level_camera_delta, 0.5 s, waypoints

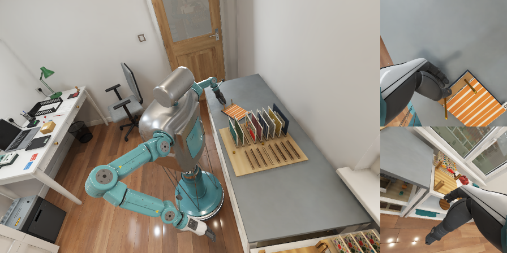R -136 913 266, 0 100 0, 93 0 -38, 96, tips 15 -12 123, 21 106 124, 4 106 125. L 106 1030 1344, 48 51 -71, 21 -86 -47, 12, tips 15 -33 124, 21 -60 125, 4 -61 126. Base. Camera 1076, -14 68 72, 98 20 0

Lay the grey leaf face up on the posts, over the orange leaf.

R500500500 L495494506500500500501t500500500i500500500m500501500 B500500500
